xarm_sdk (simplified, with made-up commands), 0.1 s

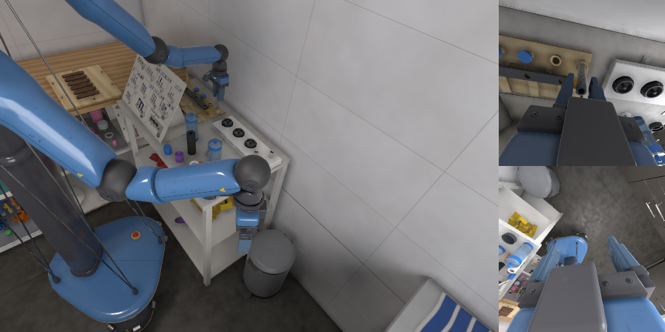R 592 -300 270, 0 0 -100, 0 -100 0, 94. L 503 562 107, 0 0 -100, 60 -80 0, 31. Base. Camera 523 -698 931, 10 69 -72, 99 -4 11
right.set_servo_cartesian([591.5, -299.7, 269.7, 180.0, 0.0, 0.0])
right.set_gripper_position(850)
left.set_servo_cartesian([502.6, 561.7, 106.9, -179.9, 0.2, 36.8])
left.set_gripper_position(281)
base.move(0.0, 0.0, 0.0)

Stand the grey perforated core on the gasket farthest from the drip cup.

right.set_servo_cartesian([591.5, -299.8, 269.6, 180.0, 0.0, 0.0])
left.set_servo_cartesian([502.5, 561.7, 107.2, -179.9, 0.2, 36.8])
left.set_gripper_position(89)
base.move(0.1, -0.1, 0.0)
